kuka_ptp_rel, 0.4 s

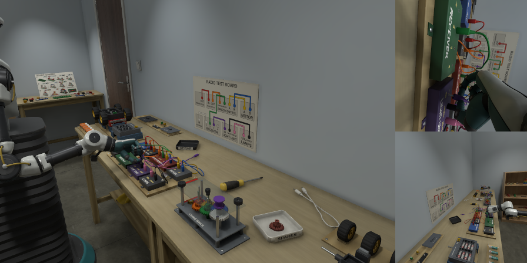R joints -8 27 109 -8 -38 -26, 478 -423 60, 47 -68 -57, 85 53 7, 0, tips 17 35 106, 23 56 108, 7 45 62, -10 44 56, -22 42 51. Torso joints 341. Base. Camera 84 -1446 533, 53 79 -31, 82 -57 -3

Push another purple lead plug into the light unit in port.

PTP_REL {A1 0.26, A2 -0.01, A3 -0.52, A4 0.13, A5 0.30, A6 -0.12}
GRIP(0.0)
